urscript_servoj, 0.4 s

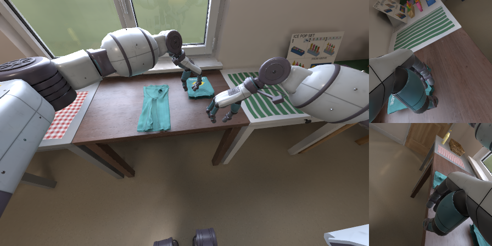R joints 79 69 -50 123 101 -64 -35, 559 -218 137, -2 6 -100, 19 98 5, 27, tips 21 34 153, 30 82 155, 6 82 155. L joints 115 18 -87 75 98 -61 -26, 807 -127 134, -3 9 -100, -17 98 10, 28, tips 21 -34 153, 30 -82 154, 6 -82 155. Torso joints 380. Base. Head -8 52. Camera 227 -11 563, 61 -9 -79, -14 -99 0
servoj([1.3733, 1.2097, -0.8731, 2.1444, 1.7695, -1.1130, -0.6146]) # right
rq_move(196) # right
set_thumb([0.021, 0.034, 0.153]) # right
set_index([0.030, 0.082, 0.155]) # right
set_middle([0.006, 0.082, 0.155]) # right
servoj([2.0071, 0.3072, -1.5159, 1.3098, 1.7110, -1.0709, -0.4611]) # left
rq_move(195) # left
set_thumb([0.021, -0.034, 0.153]) # left
set_index([0.030, -0.082, 0.154]) # left
set_middle([0.006, -0.082, 0.155]) # left
set_torso([0.380])
set_base([0.000, 0.000, 0.0000])
set_head([-0.1401, 0.9060])

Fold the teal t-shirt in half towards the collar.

servoj([1.4073, 1.1451, -0.8807, 2.0982, 1.6528, -1.0707, -0.3703]) # right
rq_move(189) # right
set_thumb([0.021, 0.032, 0.153]) # right
set_index([0.030, 0.084, 0.155]) # right
set_middle([0.006, 0.083, 0.155]) # right
servoj([2.0166, 0.4067, -1.5302, 1.3522, 1.6826, -1.0001, -0.2882]) # left
rq_move(188) # left
set_thumb([0.021, -0.032, 0.153]) # left
set_index([0.030, -0.084, 0.154]) # left
set_middle([0.006, -0.084, 0.155]) # left
set_base([0.000, 0.000, -0.0002])
set_head([-0.1412, 0.9062])
